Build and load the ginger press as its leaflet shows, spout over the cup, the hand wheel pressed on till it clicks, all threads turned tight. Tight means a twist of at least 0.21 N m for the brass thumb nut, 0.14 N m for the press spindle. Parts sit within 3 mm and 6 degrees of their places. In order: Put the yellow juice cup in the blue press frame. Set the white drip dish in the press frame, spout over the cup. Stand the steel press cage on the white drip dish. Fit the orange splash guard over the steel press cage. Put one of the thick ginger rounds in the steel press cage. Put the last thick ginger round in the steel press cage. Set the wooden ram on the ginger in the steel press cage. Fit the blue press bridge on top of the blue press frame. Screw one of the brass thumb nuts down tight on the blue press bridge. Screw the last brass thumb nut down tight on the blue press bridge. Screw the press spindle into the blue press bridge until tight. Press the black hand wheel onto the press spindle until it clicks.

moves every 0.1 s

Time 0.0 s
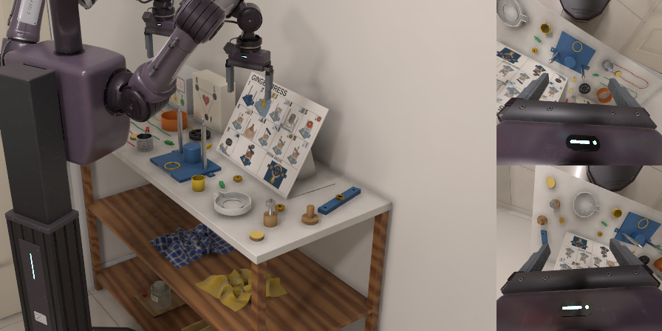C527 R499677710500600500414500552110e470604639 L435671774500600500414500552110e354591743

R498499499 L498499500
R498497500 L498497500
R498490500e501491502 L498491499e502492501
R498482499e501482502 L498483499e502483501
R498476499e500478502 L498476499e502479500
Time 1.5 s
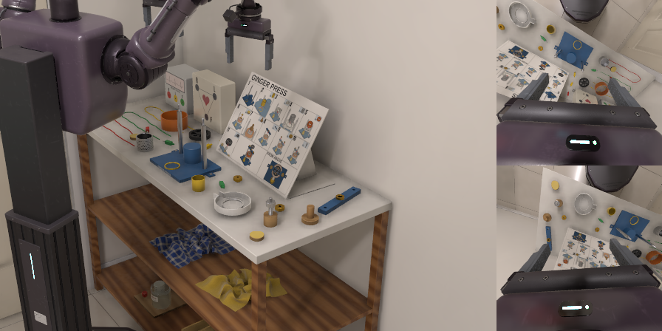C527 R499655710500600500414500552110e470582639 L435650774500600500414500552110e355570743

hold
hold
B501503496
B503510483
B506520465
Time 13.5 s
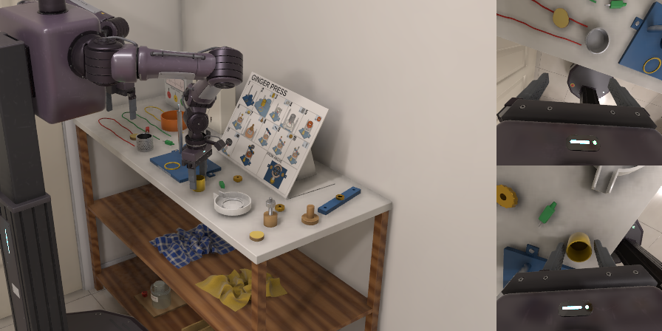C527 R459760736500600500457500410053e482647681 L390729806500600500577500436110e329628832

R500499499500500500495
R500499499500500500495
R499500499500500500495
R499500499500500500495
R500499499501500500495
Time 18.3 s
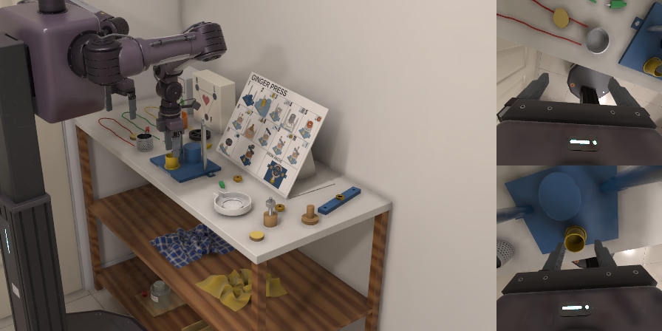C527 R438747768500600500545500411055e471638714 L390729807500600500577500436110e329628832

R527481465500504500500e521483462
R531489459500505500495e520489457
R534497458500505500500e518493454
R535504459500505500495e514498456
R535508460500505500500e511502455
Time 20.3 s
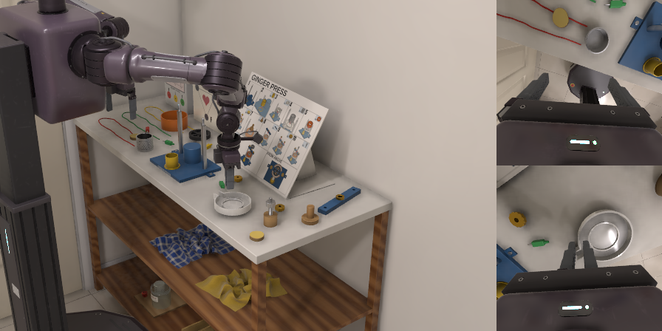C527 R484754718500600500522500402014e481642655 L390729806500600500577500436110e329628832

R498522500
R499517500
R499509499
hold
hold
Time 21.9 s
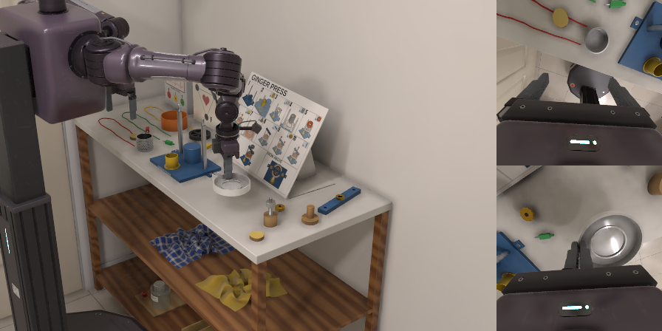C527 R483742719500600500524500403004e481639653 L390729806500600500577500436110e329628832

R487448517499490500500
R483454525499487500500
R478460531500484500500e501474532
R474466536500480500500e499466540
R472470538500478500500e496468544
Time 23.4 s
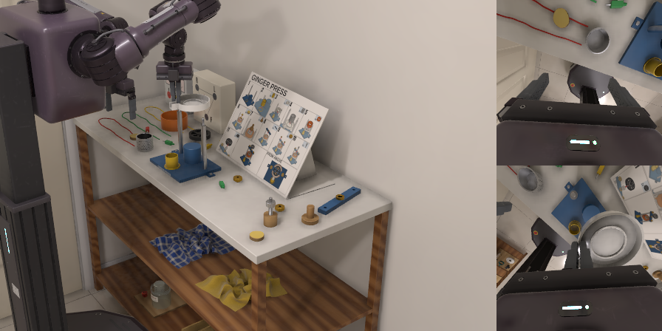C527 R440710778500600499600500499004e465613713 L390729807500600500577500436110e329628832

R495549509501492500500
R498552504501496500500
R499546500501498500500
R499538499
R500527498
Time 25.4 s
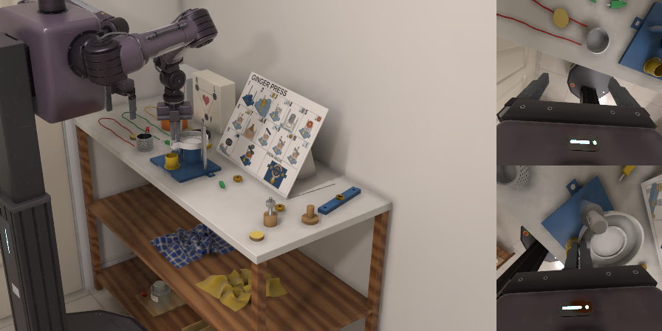C527 R438743781500600499600500509004e463632723 L390729806500600500577500436110e329628832

R500506499
R500505499
R500503498
hold
hold
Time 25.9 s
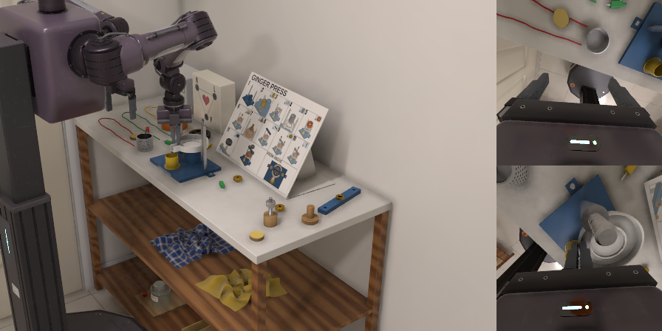C527 R439746781500600500600500509004e462634724 L390729806500600500577500436110e329628832

R500500499500500501510
hold
hold
hold
hold
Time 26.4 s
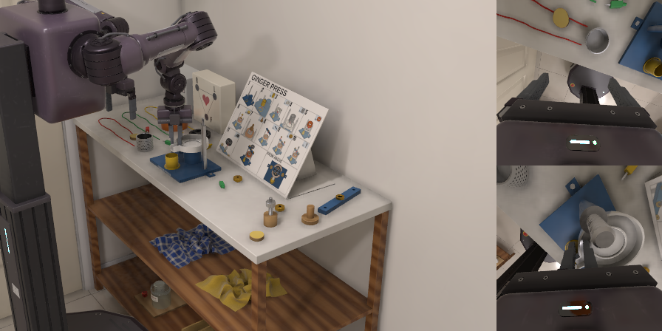C527 R439746781500600499600500509014e462634724 L390729806500600500577500436110e329628832

hold
R500492497 L505504500500498500466
R500480496501502500500 L515513503500494500500
R506474489504511499500 L524521506500490500500
R514474475507524499500 L530526508500487500500
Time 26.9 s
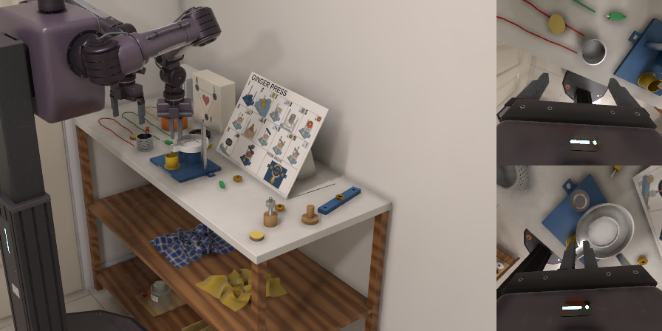C527 R440738778501600504600499497014e466630719 L398737809500600499584500445110e336630833

R521477463510532499500 L530525507501487500500
R525481458511534498500 L524520505501489499500
R527487456510532497500 L515513503500493499500
R528491456508528496500 L505505501500497499500
R531494457506524496500
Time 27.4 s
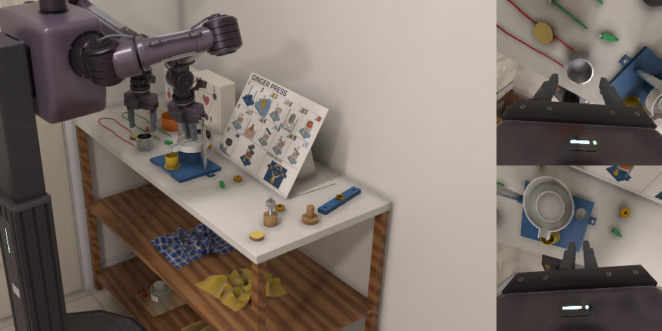C527 R455730755513597518581500442014e480627689 L407745811500600500591500458076e347636832

R534497459504521496500e507498453
R537498460504520495500
R539498461504519495500
R536498464503517496500
R529498470502514496500
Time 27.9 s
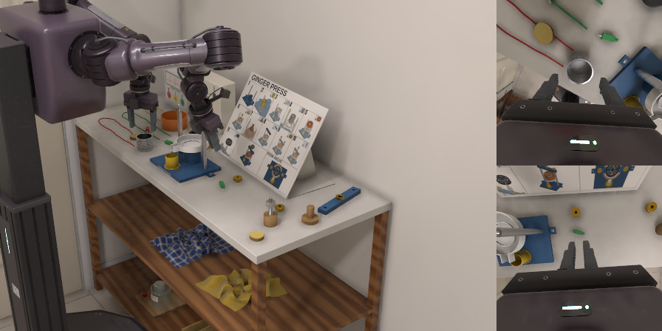C527 R475729734527594519556500417014e481628662 L407745811500600500591500458076e347636832

R519499480501509497500e497510475
R508499492e499509489
R501500498
hold
hold
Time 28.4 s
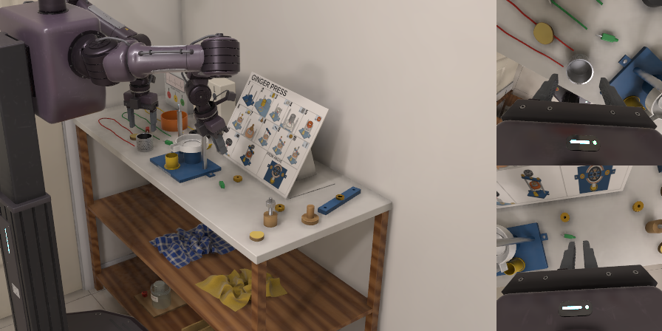C527 R479729730530594517551500414014e481631655 L407745811500600500591500458076e347636832

hold
hold
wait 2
R498499501
hold
hold
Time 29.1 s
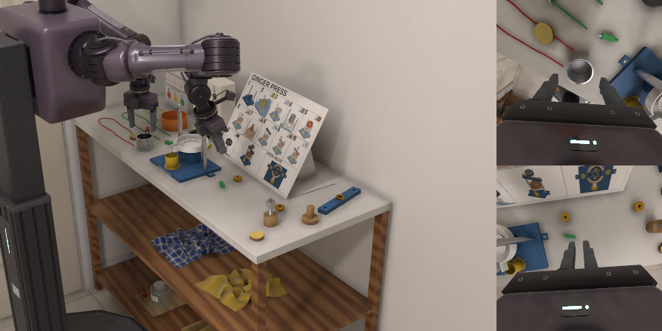C527 R479729731530594517551500414014e481631655 L407745811500600500591500458076e347636832

hold
L500513501
L501525502501500501500
Re500500501 L501527502e510521498
L500522501
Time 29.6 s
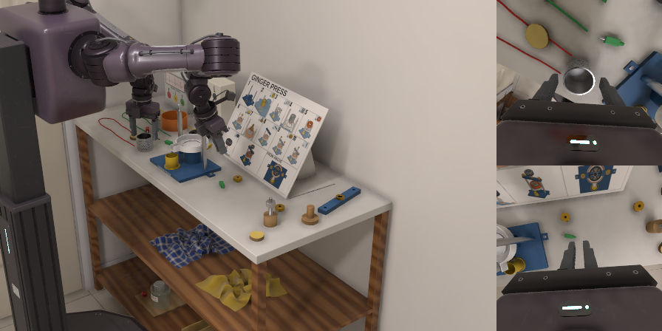C527 R479729731530594518551500414014e481631655 L408753812499600501591501458076e351641832

L498513499
hold
R499499499
L499499500500500500460
L500499500500500500460
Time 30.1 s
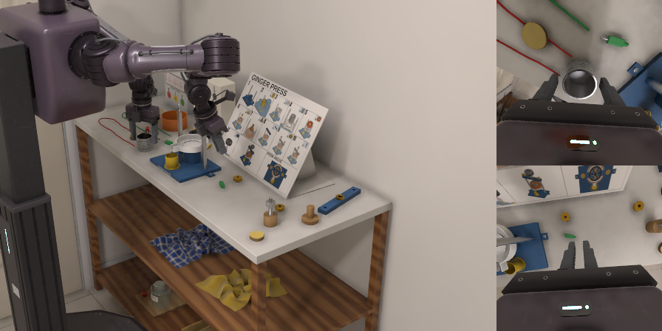C527 R479729731530594518551500414014e481631655 L408756812499600501591501458076e351644831

L500499500500500500460
hold
L499499499500500499460
L499499499500500499490
L499499499500500500490
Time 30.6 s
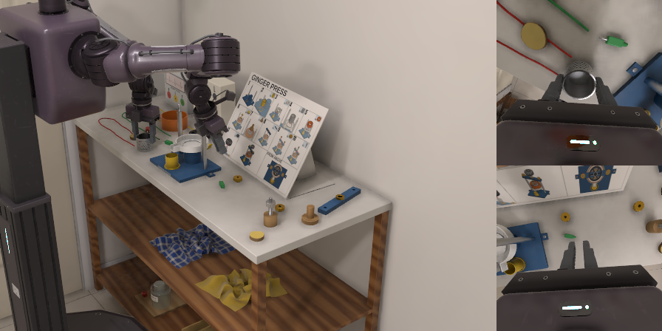C527 R479729731530594517551500414014e481631655 L408756812500600501591500458056e351644832

L499499500500500500490
hold
hold
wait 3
L500485497
L503470493
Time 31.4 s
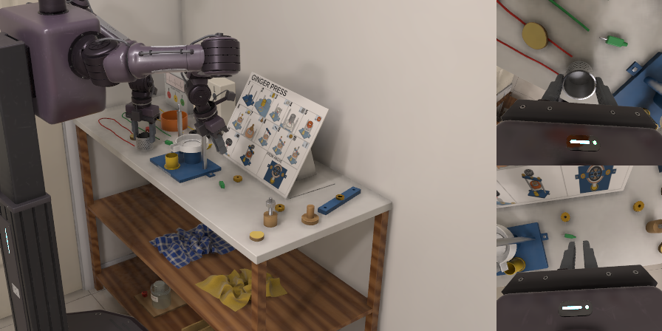C527 R479729731530594517551500414014e481631655 L408754812500600500591500458056e350642832

L509463483
L516462473
L521466466
L525471463e533488490
L528474462e538489486
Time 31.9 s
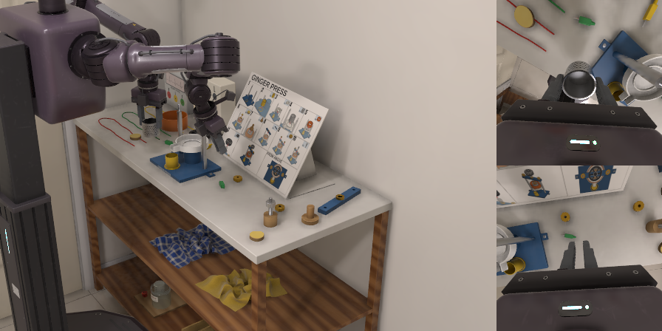C527 R479729731530594517551500414014e481631655 L417735797500600501591500458056e359635829

L530476463e539489483
L534480467e542485477
L539485472e541484474
L543496483
L544507494
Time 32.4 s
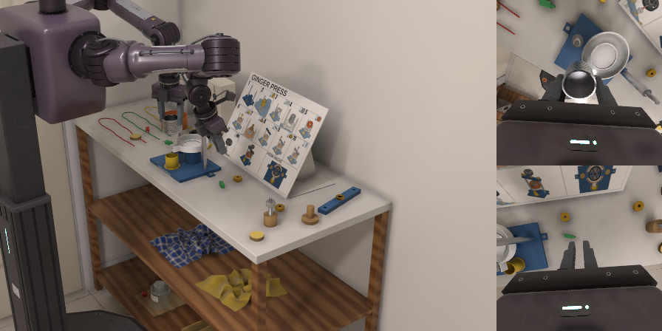C527 R479729730530594517551500414014e481631655 L436727782500600501591501458056e381629817

L539512501
L529512505
L515507504
hold
L498499501
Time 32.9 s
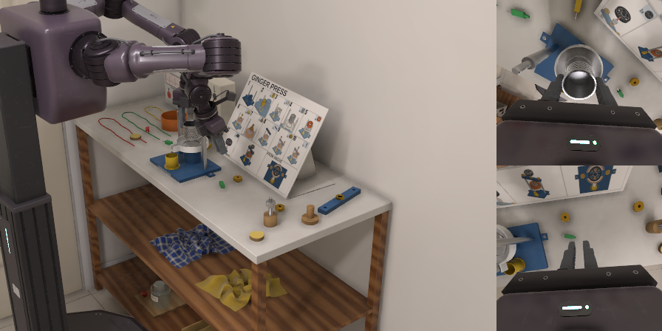C527 R479729731530594518551500414014e481631656 L452732782500600500591501458056e390633809

hold
hold
hold
hold
hold
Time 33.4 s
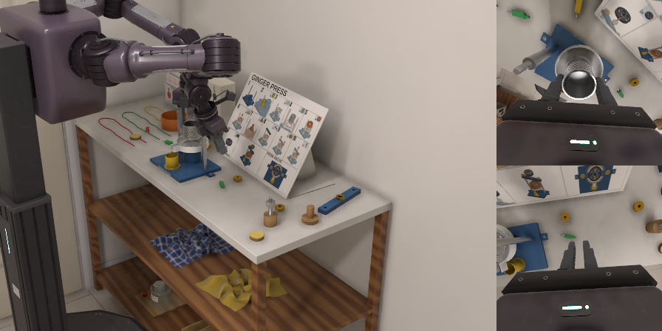C527 R479729731530594518551500414014e481631655 L452732782500600501591500458056e389633809

L497499500
L497499501
hold
hold
hold
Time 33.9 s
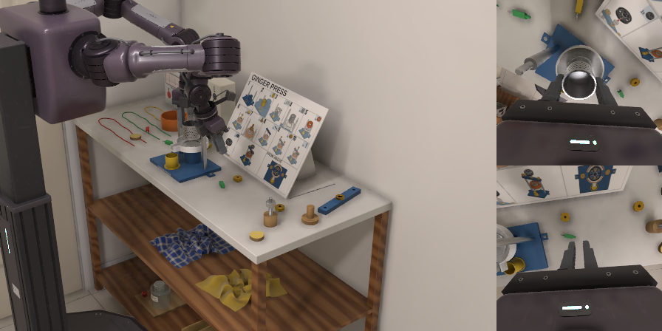C527 R479729731530594518551500414014e481631655 L452732782500600501591500458056e389633810

L499505500
L499511500
L499512500
L499510500
L498508500
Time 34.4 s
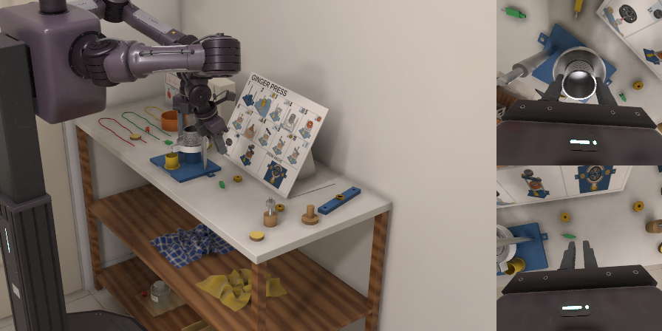C527 R479729731530594518551500414014e481631655 L452738782500600501591500458056e390636809

L498506500
L498503500
hold
hold
L499500500500500500514
hold
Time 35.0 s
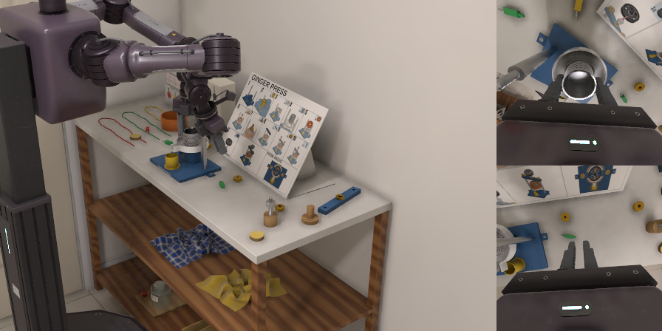C527 R479729731530594518551500414014e481631655 L452739783500600501591501458056e390637809

hold
hold
hold
hold
L498492500
L498478500
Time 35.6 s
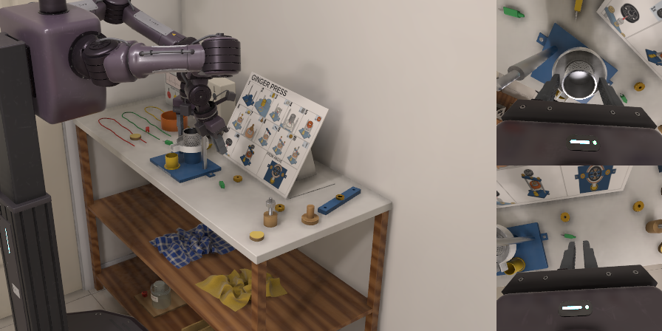C527 R479729731530594518551500414014e481631655 L452738782500600501591500458070e390636809

L498464501500500500460
L497455504500499500460e493474503
L493454511500499500460e489468504
L490458519500499500500e485467505
L485471530499498501460e481476509
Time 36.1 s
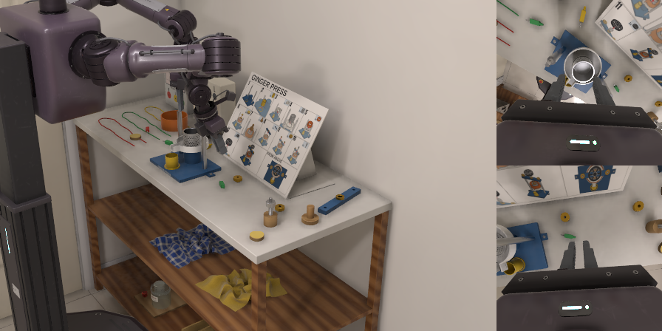C527 R479729730530594518551500414014e481631656 L450716787500600501591500459043e384621812

L481489539499497501471
L478504545500497500500
L478515546500497500500
L478521544500497500500
L479522543500497500500
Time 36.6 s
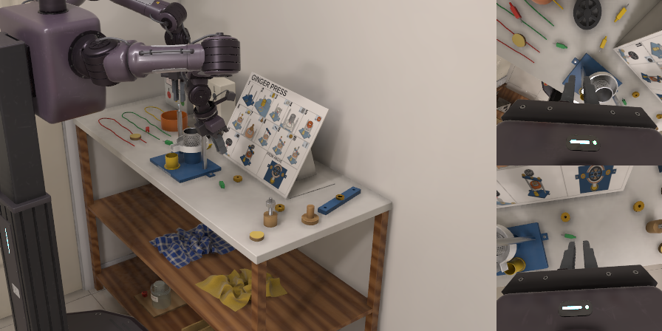C527 R479729731530594517551500414014e481631655 L439719811499600500593500464014e371622821

L479521543500496500500
L479522544500496500500
L479522544501496500500
L480522544501496499500
L481521544500495499500
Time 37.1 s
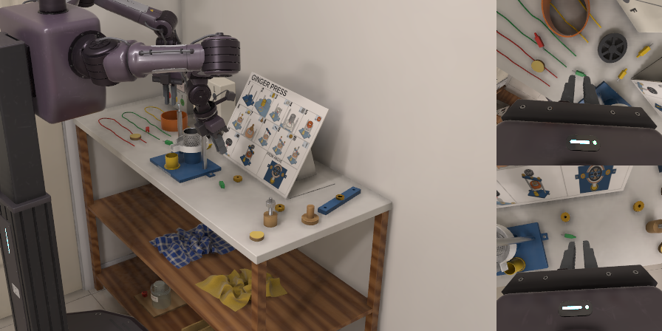C527 R479729731530594518551500414014e481631655 L429731835500600500596500471014e362629827

L480521543500495500500
L480521543500495500500
L481521543500495500500e500524502
L482519540501495500500e502524501
L484516533501496500500e505520499
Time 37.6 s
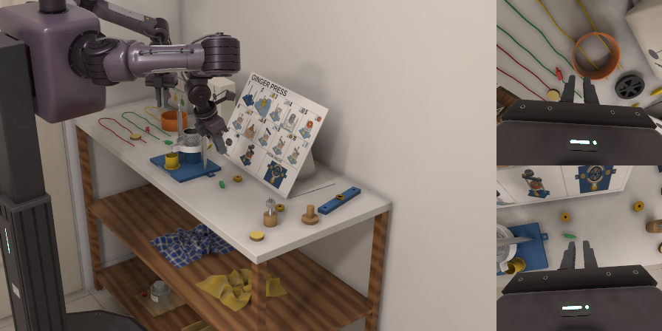C527 R479729731530594518551500414014e481631655 L419743859499600499598501481014e359639829

L489510521e506513498
L495504507500499499500
hold
hold
hold
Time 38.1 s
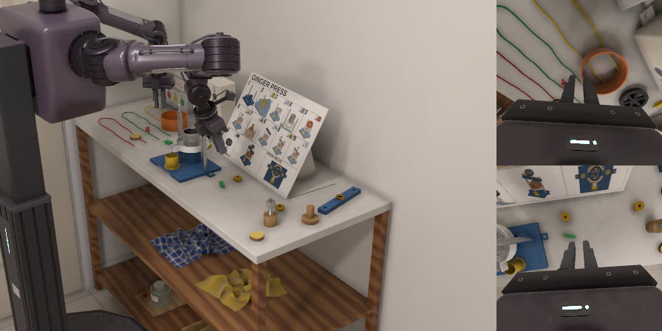C527 R479729731530594517551500414014e481631655 L416746865500600499598500483014e359642829

hold
L499499500
hold
L500505499
L502516498
L502522498
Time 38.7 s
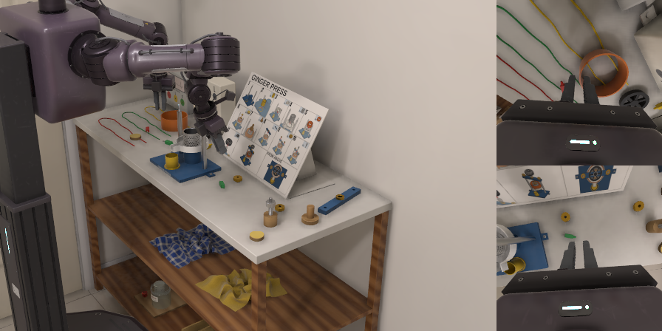C527 R478729731530594517551500414014e481631655 L417749865500600499598500483014e361644829

L500520499501500501500
L499513499
hold
hold
hold
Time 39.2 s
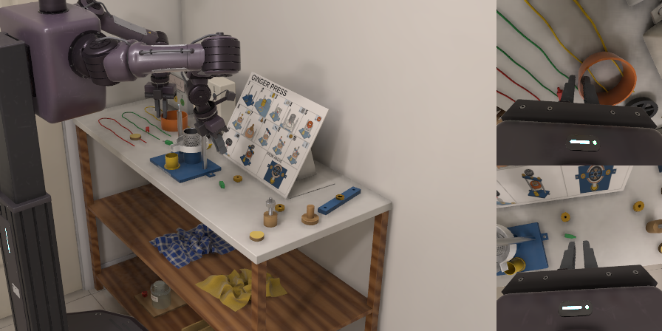C527 R479729731530594517551500414014e481631655 L417756865499600500598501483014e364648827

L499499499500500499486
hold
hold
hold
hold
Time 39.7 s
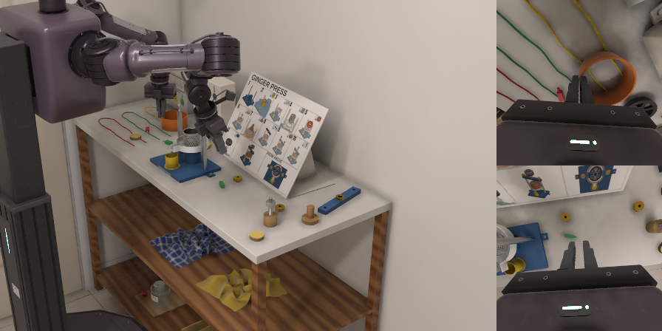C527 R479729731530594517551500414014e481631655 L417756865500600500598500483003e363648827

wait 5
L499499498
hold
hold
hold
L500484498
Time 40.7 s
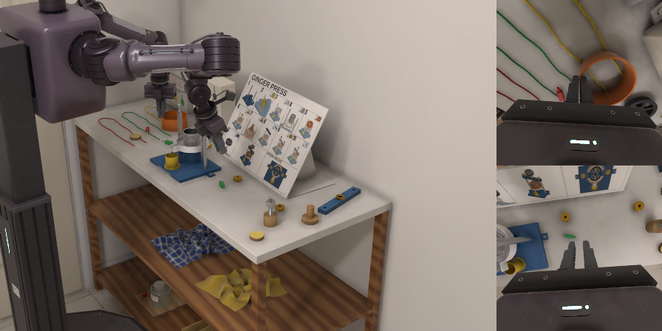C527 R479729731530594517551500414014e481631655 L417755865500600500598500482003e363648827

L501468496
L503457489
L507455480
L511457472
L514462466e502479498
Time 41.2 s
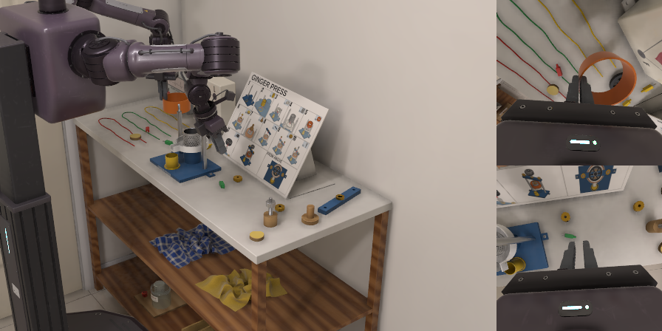C527 R478729731530594517551500414014e481631655 L421735857500600500598500483003e357636830

L516466463e507481496
L518468460
L518470460
L518470460e515484492
L518471460e520478488
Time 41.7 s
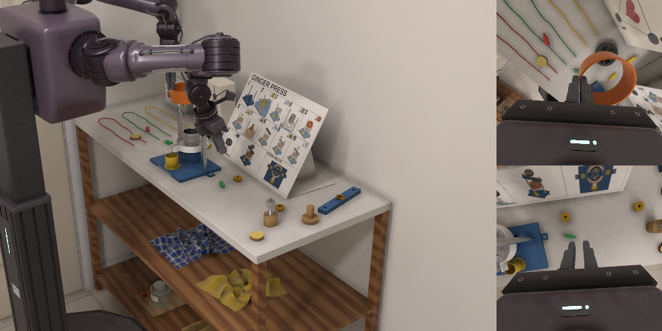C527 R479729731530594517551500414014e481631655 L432716834500600500598500483003e360626827

L519471460e521474485
L519471460e521477484
L518472459e521477482
L514477456e519480482
L510482453e517484483
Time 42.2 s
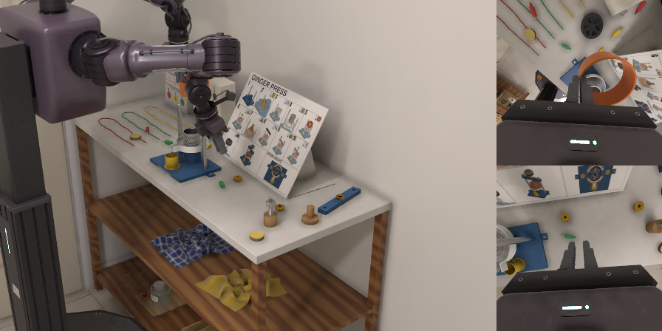C527 R479729731530594517551500414014e481631655 L442702811500600501598500483003e369612819

L504491451e514487485
L499500451
L494514456
L493529464
L494540475499500500500
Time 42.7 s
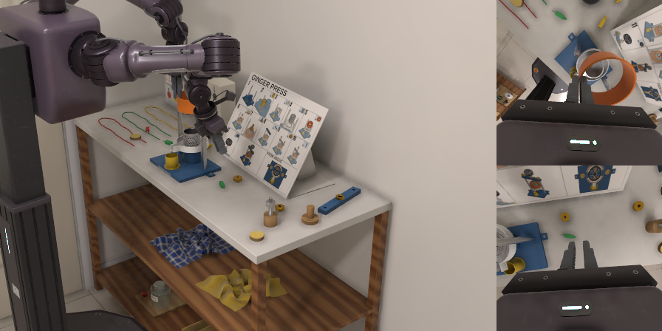C527 R479729730530594518551500414014e481631655 L441709787500600500598500483003e376612815

L496546484
L497542491
L498534496
L498525499
L498516499
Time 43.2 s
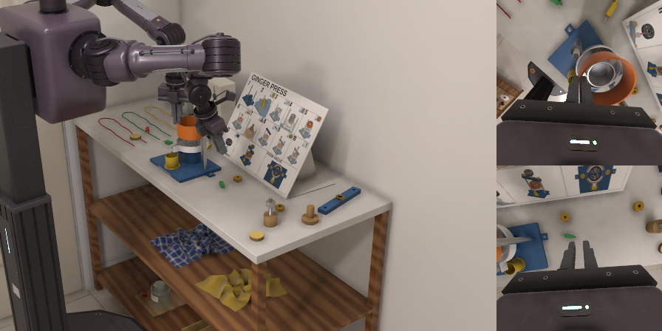C527 R479729731530594518551500414014e481631655 L440729784499600500598501483003e382624815

L498507500
hold
hold
L498499500
hold
hold
L498499501
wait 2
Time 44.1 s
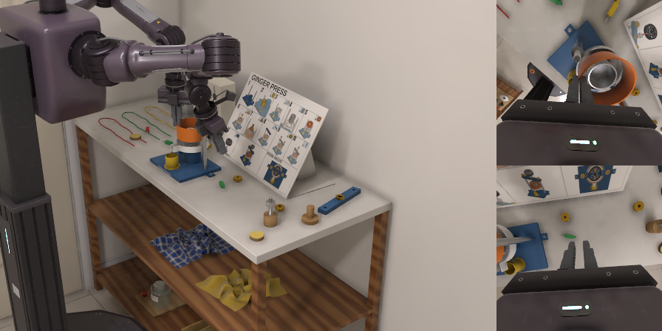C527 R479729731530594518551500414014e481631655 L440730784500600500598500483003e382625815

hold
L498506501
L498511501
L498511501
L498509501
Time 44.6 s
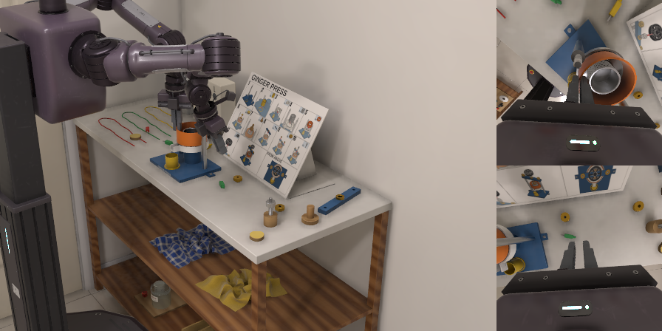C527 R479729731530594518551500414014e481631655 L440734784500600500598500483003e383627815

L498510500
L499512499
L499508500
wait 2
L498500500500500500510
hold
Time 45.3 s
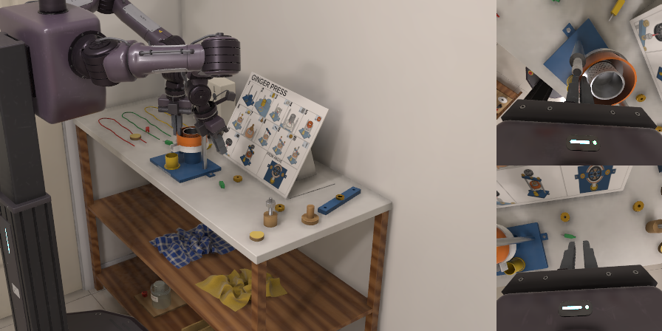C527 R479729730530594518551500414014e481631655 L440738784500600500598500482003e384630815

hold
hold
hold
hold
L498493500
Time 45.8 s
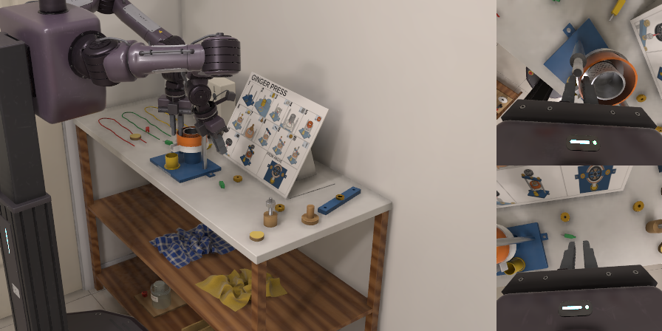C527 R479729731530594518551500414014e481631655 L440738784499600500598501482013e384630815

L497483501
L489478505500500500540
L474481510
L463489518
L458499525
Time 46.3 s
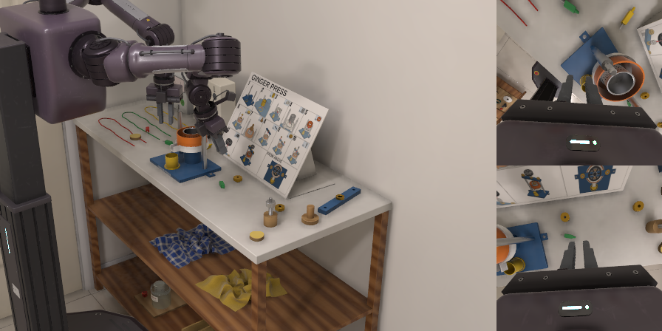C527 R479729730530594518551500414014e481631655 L428730790500600500598500482029e374625821

L459508531e464499518
L464515535e467502515
L470519537e470509513
L472522538e469520513
L473523539e467525512
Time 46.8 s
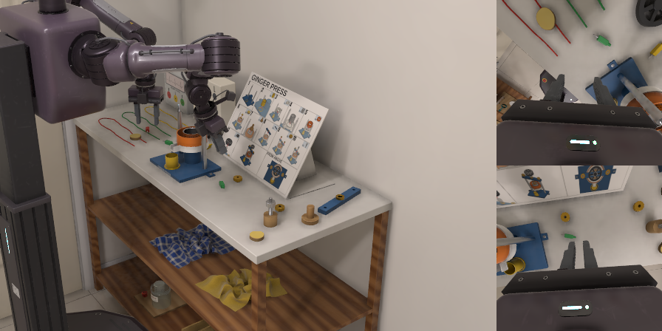C527 R479729731530594518551500414014e481631655 L411740810499600500598501482053e354628830

L474523539e465528510
L473523540501499499500e468527506
L473523540e472518504
Re501498504 L477521535e479516501
L481517529e485512500
